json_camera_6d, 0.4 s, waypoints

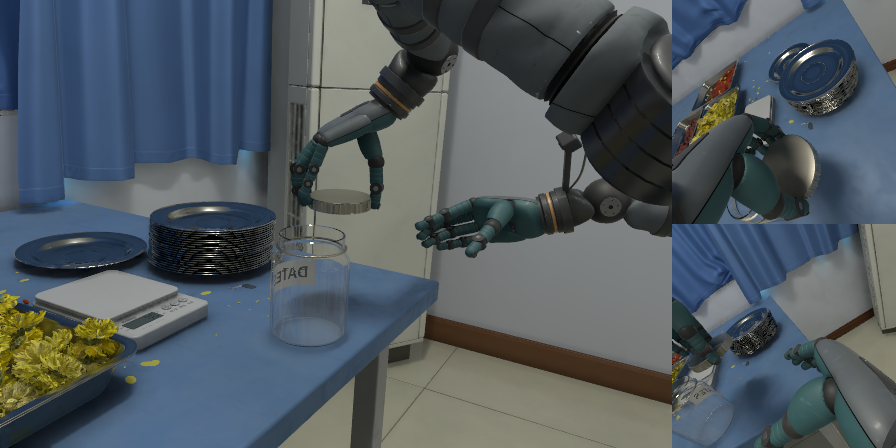R 158 21 828, -84 47 -28, -43 -25 87, 96, tips 15 -12 123, 21 106 124, 4 106 125, -13 107 122, -28 104 102. L 7 -37 790, -5 97 25, 99 8 -11, 78, tips 15 -2 125, 21 -95 125, 3 -95 125, -13 -89 122, -28 -91 109. Camera 316, 5 -97 -25
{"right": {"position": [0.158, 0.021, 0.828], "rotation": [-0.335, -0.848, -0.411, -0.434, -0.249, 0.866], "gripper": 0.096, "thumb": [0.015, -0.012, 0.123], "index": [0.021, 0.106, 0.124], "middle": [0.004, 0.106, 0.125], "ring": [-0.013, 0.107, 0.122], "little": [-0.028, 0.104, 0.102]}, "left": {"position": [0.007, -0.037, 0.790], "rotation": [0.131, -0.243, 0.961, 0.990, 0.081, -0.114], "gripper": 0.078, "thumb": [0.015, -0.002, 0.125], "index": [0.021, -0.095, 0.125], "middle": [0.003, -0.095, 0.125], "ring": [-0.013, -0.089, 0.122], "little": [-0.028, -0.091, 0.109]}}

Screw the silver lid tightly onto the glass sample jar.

{"right": {"position": [0.077, 0.050, 0.782], "rotation": [-0.270, -0.868, -0.418, -0.516, -0.236, 0.823], "gripper": 0.096, "thumb": [0.015, -0.012, 0.123], "index": [0.021, 0.106, 0.124], "middle": [0.004, 0.106, 0.125], "ring": [-0.013, 0.107, 0.122], "little": [-0.028, 0.104, 0.102]}, "left": {"position": [-0.017, -0.029, 0.717], "rotation": [-0.263, -0.250, 0.932, 0.964, -0.022, 0.266], "gripper": 0.064, "thumb": [0.016, -0.040, 0.120], "index": [0.020, -0.071, 0.125], "middle": [0.004, -0.082, 0.124], "ring": [-0.013, -0.084, 0.122], "little": [-0.028, -0.091, 0.109]}}
